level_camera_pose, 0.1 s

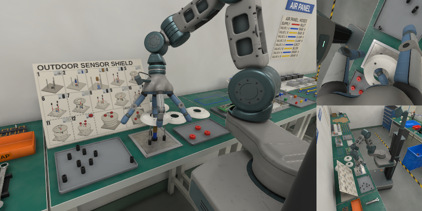R 13 302 562, 6 93 -37, -16 38 91, 39, tips 0 -28 156, 113 0 147, 0 29 157, -111 0 148. Base. Camera 411, 2 40 92, 100 -5 0
R503576391506593463484538591039t500500500i500500500m500500500r500500500 B500500500

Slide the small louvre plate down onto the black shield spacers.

R503574392506593463484538591045t500498500i510500492m500504500r489500492
